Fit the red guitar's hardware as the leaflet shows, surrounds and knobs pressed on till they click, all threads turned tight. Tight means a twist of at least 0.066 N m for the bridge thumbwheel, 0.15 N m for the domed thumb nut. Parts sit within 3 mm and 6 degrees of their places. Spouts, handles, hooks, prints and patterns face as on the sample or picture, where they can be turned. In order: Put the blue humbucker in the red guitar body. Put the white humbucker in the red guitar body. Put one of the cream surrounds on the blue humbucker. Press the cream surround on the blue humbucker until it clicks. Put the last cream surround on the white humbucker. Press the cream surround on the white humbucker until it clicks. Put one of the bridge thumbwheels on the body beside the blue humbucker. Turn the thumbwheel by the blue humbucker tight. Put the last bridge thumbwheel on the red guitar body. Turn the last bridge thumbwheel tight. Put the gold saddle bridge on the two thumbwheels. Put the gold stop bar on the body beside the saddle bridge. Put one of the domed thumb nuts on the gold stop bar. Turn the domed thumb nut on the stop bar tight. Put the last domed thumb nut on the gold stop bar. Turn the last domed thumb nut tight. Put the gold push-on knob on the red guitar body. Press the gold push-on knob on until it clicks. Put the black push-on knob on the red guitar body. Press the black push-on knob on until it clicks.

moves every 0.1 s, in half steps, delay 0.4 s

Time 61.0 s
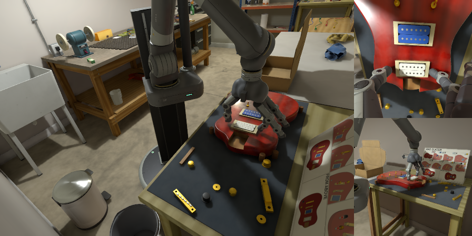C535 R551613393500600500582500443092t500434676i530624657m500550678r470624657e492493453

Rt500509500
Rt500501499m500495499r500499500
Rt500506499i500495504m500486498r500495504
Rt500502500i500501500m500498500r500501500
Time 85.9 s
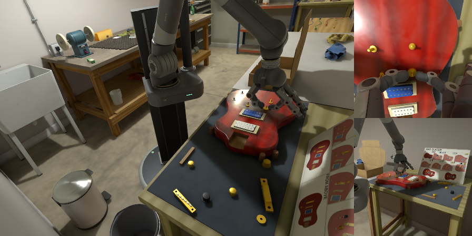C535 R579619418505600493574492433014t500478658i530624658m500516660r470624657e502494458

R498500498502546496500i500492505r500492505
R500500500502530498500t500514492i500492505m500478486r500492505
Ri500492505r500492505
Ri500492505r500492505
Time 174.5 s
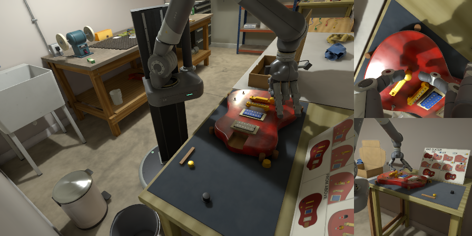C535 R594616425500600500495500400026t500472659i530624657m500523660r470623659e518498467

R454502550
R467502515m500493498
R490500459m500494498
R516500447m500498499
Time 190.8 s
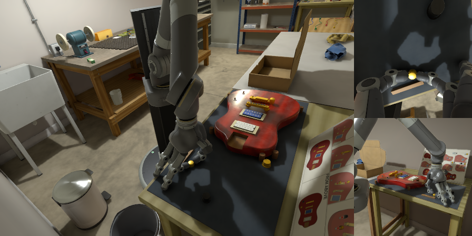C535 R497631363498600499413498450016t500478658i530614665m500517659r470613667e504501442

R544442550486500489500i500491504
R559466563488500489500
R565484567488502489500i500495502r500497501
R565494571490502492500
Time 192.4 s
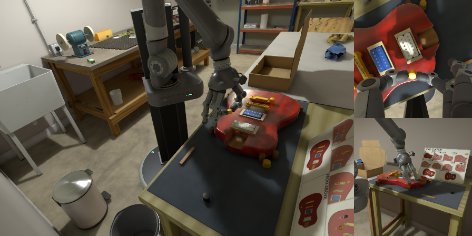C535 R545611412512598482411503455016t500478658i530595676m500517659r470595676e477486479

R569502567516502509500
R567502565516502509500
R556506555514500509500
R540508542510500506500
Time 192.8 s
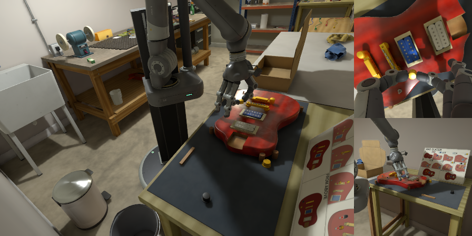C535 R558611426508599488410502456016t500478658i530595676m500517659r470595676e486487478

R521506521506500502500
hold
hold
hold
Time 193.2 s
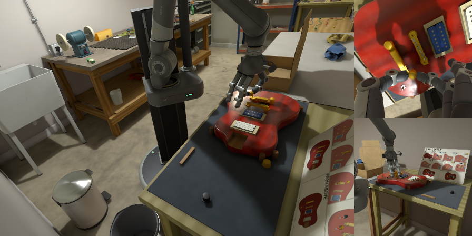C535 R572613441499600499410499457016t500478658i530595676m500517659r470595676e497489477

R500500500
hold
hold
hold
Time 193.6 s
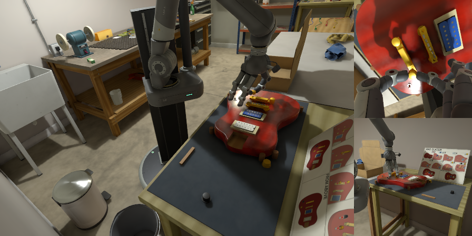C535 R573613441499600500410499457016t500478658i530595676m500517659r470595676e498489476

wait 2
R498502500
R498506500
R498506502
R498506502
R500506500
R500508500m500496499
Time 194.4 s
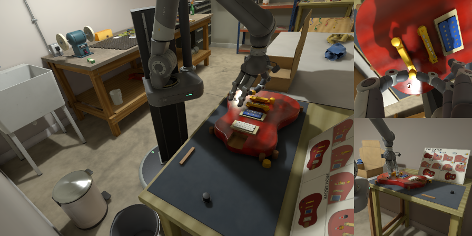C535 R572614441500600500410500457016t500478658i530595676m500517659r470595676e498489476

R500510500
R498510500
R498508500
R500506500
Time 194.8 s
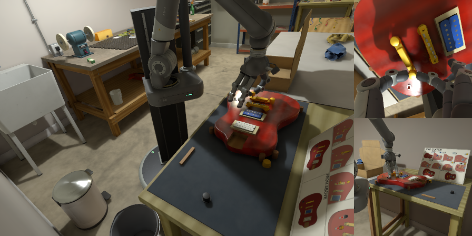C535 R572615442500600500410500457016t500478658i530595676m500517660r470595676e499489476

hold
hold
R498500500m500496499
Rt500501500m500499500
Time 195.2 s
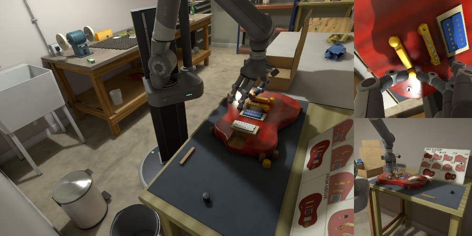C535 R573617442499600500410499457016t500478657i530595676m500517660r470595676e500490476

Rt500499500m500501500
Rt500498500m500502500
Rt500497500m500503500
Rt500497500m500503500
R500498500
hold
Rt500501500i500507497m500502500r500507497
Rt500501500i500518490r500518490
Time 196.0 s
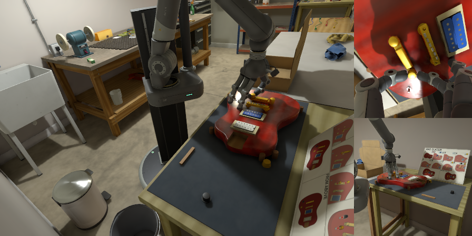C535 R572617442499600500410499457022t500475658i530595676m500520660r470595676e500490476

R500498500i500520488r500520489
R500494500500502500500i500518488r500518488
R504492500500510500500i500513491r500512490
R510496502500522500500i500508493r500505496
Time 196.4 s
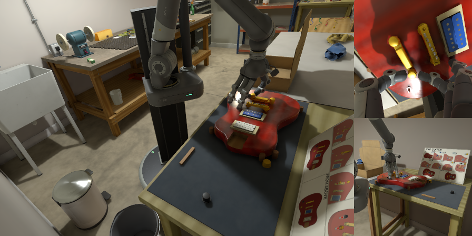C535 R572617442500600500410499457024t500475658i530607670m500523661r470607670e500490476

R523500517500532500500i500505496r500503497e518504511
R542500538500534500500r500505496
R526500541500526498500r500505496
R479504519m500489496r500505496
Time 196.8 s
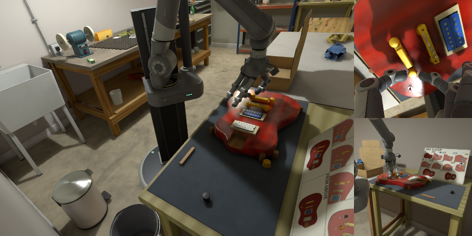C535 R573616442500600500406500465024t500475658i530622660m500523661r470618663e500490476

R451502486500502500500r500504496
R466496460m500498499
R478498449m500500501r500503497
R463502442m500501501r500505496
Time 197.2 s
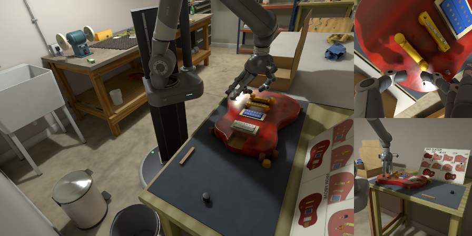C535 R574616448500600500401500483024t500475657i530625657m500523660r470623659e501490479

R470502453
R517504483t500506498r500503497
R553502519
R536502542t500501500
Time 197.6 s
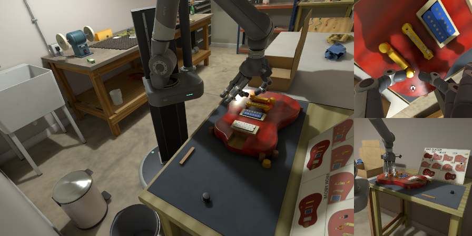C535 R569615438500600500401500483030t500469660i530625657m500523660r470622659e497489477

R522498549
R535498556
R526502547
R479504521m500489497
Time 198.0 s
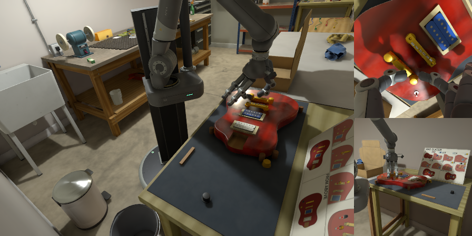C535 R574616440499600500401499483026t500475658i530625657m500524661r470625657e502490476

R453500488m500490497
R466496460m500497499
R478500447m500501500
R463502440
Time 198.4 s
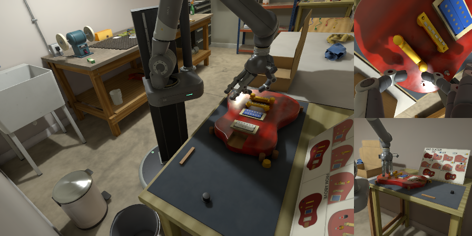C535 R574616448499600499401499483025t500475658i530625657m500523660r470625656e501490478

R470500455
R519502485t500506497
R553500519t500503499
R536502542
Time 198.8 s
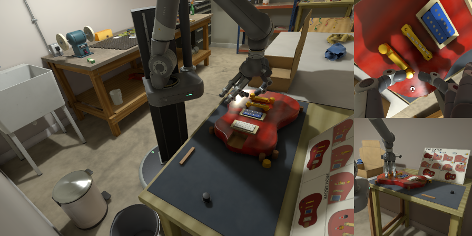C535 R567616436500600500401500483028t500471659i530625657m500523660r470625656e497489477

R522498551t500500501
R535498556t500499500
R526502545m500496499
R479504521m500489498
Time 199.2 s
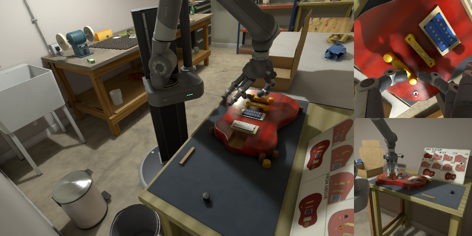C535 R574616440499600500401499483024t500475658i530625657m500523660r470625656e502490476

R453500486m500490497
R466498460m500497499
R476500447m500501500
R463500440
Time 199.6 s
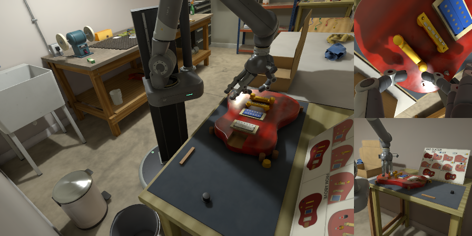C535 R574616448499600499401499483025t500474658i530625657m500523660r470625656e501490478

R470500455t500503499
R519502485t500507497
R553502519t500503499
R536502542t500501500
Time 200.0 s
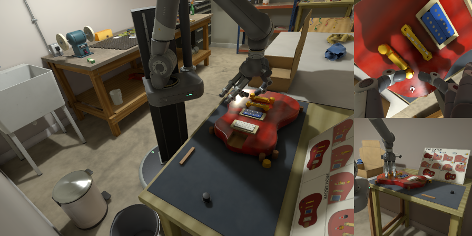C535 R569615438500600500402500483030t500469660i530624657m500522660r470625656e497489476

R522498551
R536498554
R526502545
R479504521m500490498
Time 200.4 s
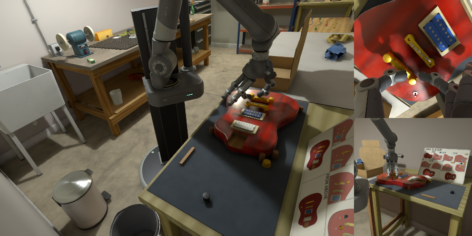C535 R574616441499600500401499483026t500475658i530625657m500524660r470625656e502490476

R453500486m500489497
R466498458m500497499
R476500447
R461502442m500502501
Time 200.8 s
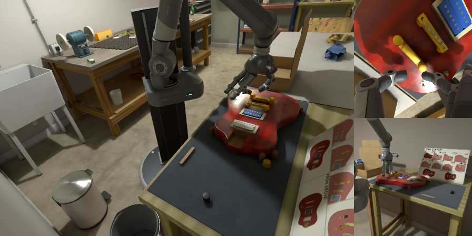C535 R574616448499600499401499483025t500475658i530624657m500524660r470625656e501490478

R470500455
R519502485t500506497m500501500
R555500519t500502499
R538502540
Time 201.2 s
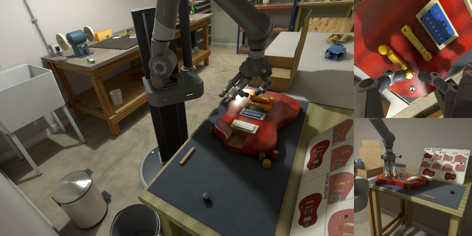C535 R567616436500600500401500483027t500471659i530625657m500523660r470625656e497489476

R522498549e507500518
R533498556
R524502547m500496499
R479504521m500489497
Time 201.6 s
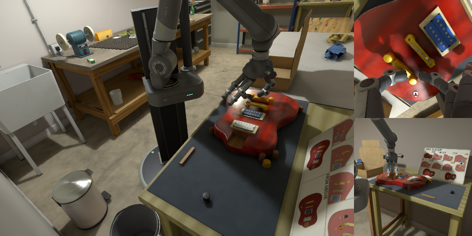C535 R574616440499600500401499483025t500475658i530624657m500523660r470625656e502490476

R455500486m500488496
R466496460m500497499
R476500447
R461502440m500502501
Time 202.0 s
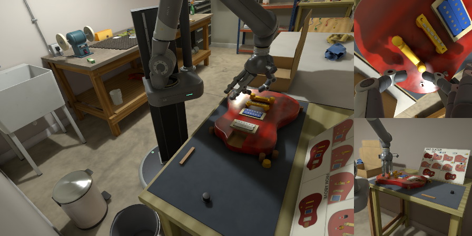C535 R574616448499600499401499483025t500475658i530624657m500524660r470625656e501490479

R470500453
R521500485t500506498
R553502519t500502499
R536502540
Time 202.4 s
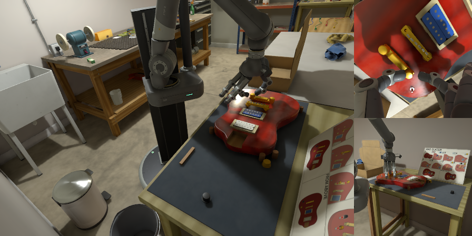C535 R567616436500600500401500483027t500472659i530625657m500522660r470625656e498489477

R522498549
R533498556
R524502545
R479504521m500490497
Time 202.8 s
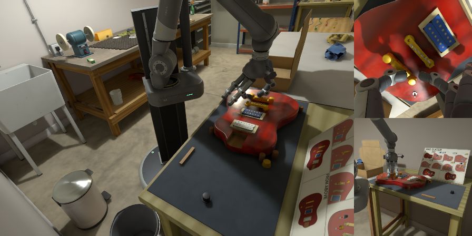C535 R574616441499600500401499483025t500475658i530624657m500523660r470625656e502490477

R455500488m500489496
R466498460m500497499
R476500447
R461502438t500501500
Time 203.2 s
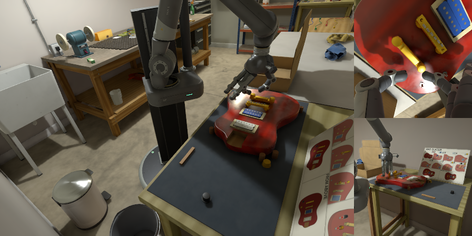C535 R574616448499600499401499483025t500475657i530624657m500524660r470625656e501490479

R470500453t500504499
R521500485t500506498
R555500519t500502499m500501500
R536502540
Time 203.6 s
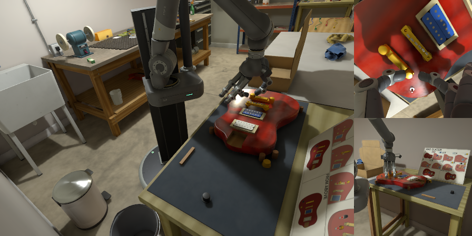C535 R567616436500600500401500483027t500472659i530625657m500522660r470625656e498489477

R504498534
R487498515
R490500502500494504500
R496500500498484510500
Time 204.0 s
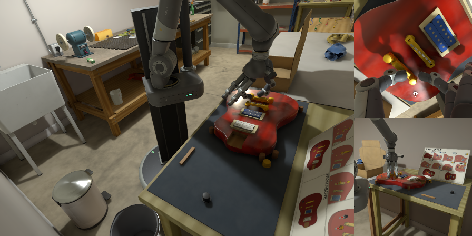C535 R574616441499600500401499483024t500475658i530624657m500523660r470625656e502490477

R500500500495482512500
R502500500498490506500
hold
hold
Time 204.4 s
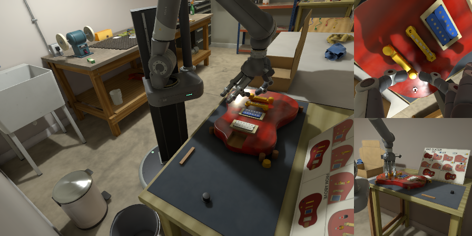C535 R572616442496600499403496477024t500475658i530624657m500523660r470625656e502490477

hold
hold
hold
hold
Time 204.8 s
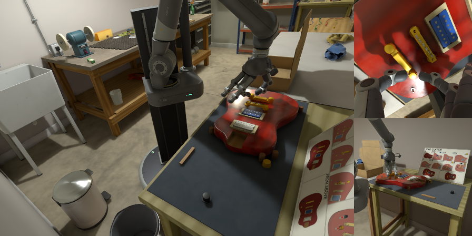C535 R573616442494600497404493473024t500475658i530624657m500523660r470625656e503490477

R498500502502466502500t500504500m500495500
R498500504504432502500
R500498502506424502500t500504500m500495500
R500498502506424502500t500503500m500495500
R498500504506422502500t500498500m500495500
R498500504506428502500t500498500m500495500
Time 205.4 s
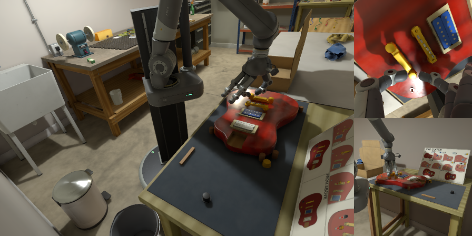C535 R572616442493600497414493449019t500477658i530624657m500520660r470625656e503490477

R498500502504456500500t500500499m500499500
R500500500500492500500t500505498i500499501m500493496r500497503
R500500502498536500500t500511495i500496504m500485491r500493506
R500500502496570498500t500516492i500492507m500476484r500493506
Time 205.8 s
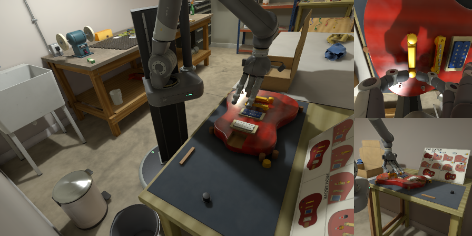C535 R572615443493600497451494413014t500478658i530624657m500516660r470625656e502490476

R500500502494584498500t500517490i500491507m500473481r500492506
R498500502494586498500t500518490i500492506m500472481r500492506
R498500502494586500500i500492506m500471480r500492506e505500512
R498500502494586500500i500492505r500492505
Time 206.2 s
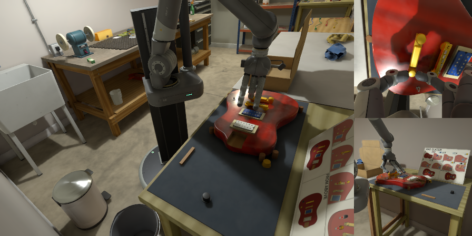C535 R572615443493600498438494422013t500479658i530621661m500516661r470620661e502490476

R500502502494586498500i500492505r500492505
R500502500494586498500r500492505
R500502500494586500500i500494503r500492505
R500502502494580500500i500494503r500493504
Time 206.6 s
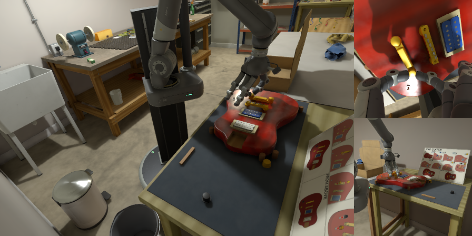C535 R572615443493600498403493477012t500480658i530610669m500515661r470610668e502490478

R498502502496550500500
Rt500518489i500495502
hold
Ri500495502r500498500
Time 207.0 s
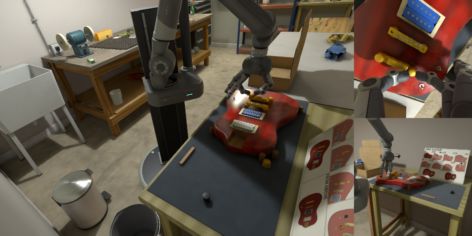C535 R572615443493600498406494533012t500480658i530603673m500516661r470602674e503490479

R498500498t500514492i500498501m500478486r500499500
Rt500505498i500501500m500492496r500501500
R498498498t500499500m500501500
Rt500498500i500502499m500502500
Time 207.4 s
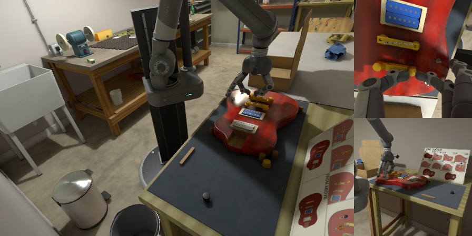C535 R572615444493600498411495546012t500480659i530596676m500515661r470598675e503490479

Rt500496500m500504500
Rt500494500i500504498m500507500r500503498
Ri500515491m500507499r500513492
Rt500498499i500516490r500515491
Ri500516489r500515490
R498494500i500512491r500511491
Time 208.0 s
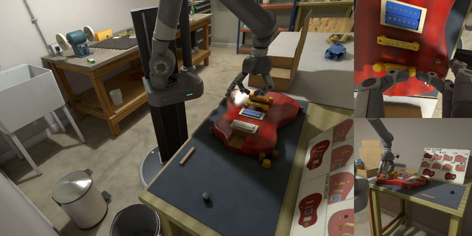C535 R572615443493600498411495546017t500477659i530598675m500518661r470599675e503490479

R500462500i500509493r500509492
R500432500i500506495r500510492
R498448502i500504497
Rr500505496
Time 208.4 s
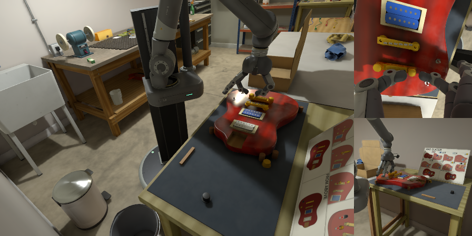C535 R572615443493600498411495546026t500474658i530616664m500524660r470616665e502490479

R502502500
hold
Rt500500501r500500499
Rt500493508m500507507r500502498
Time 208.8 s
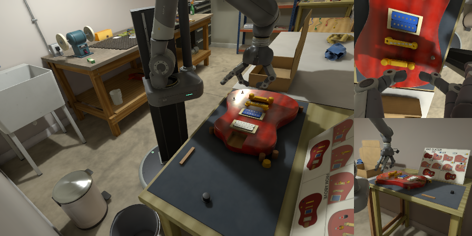C535 R571605444493600498411495546026t500474658i530624657m500524660r470624658e497489480

Rt500474519m500528518r500504497
Rt500450519m500551518
Rt500445510m500555509r500502498
Rt500462501m500537500
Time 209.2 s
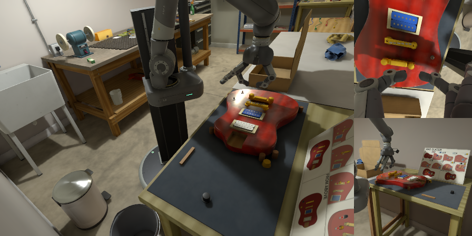C535 R572605444493600498411495546030t500472660i530625657m500526662r470621660e497489480

Rt500479496m500517497
Rt500490497
hold
R500498496t500502499m500496500
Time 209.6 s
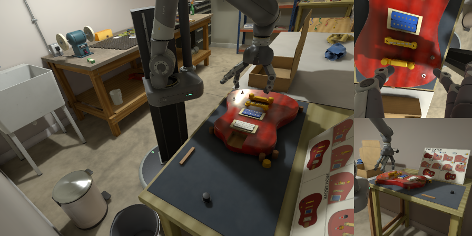C535 R572605444493600498411495546145t500417679i530625657m500585680r470625657e497489480

R497492480t500511500m500488500
R492486460498500498500t500511500m500488500
R487490439496498490500t500510499m500490499
R483496425493494484500t500508499m500489499
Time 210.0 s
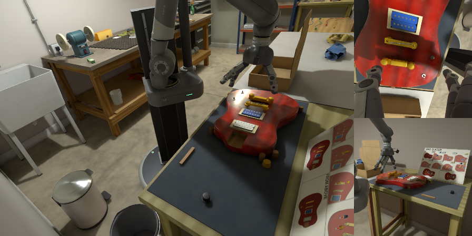C535 R572605443493600498411495546152t500409676i530625657m500589678r470625657e497489480

R482498419489494481500t500507500m500489500
R484498419489494481500t500507500m500488500
R484498419489494483500t500507500m500487500
R484500419491494486500t500507500m500488500
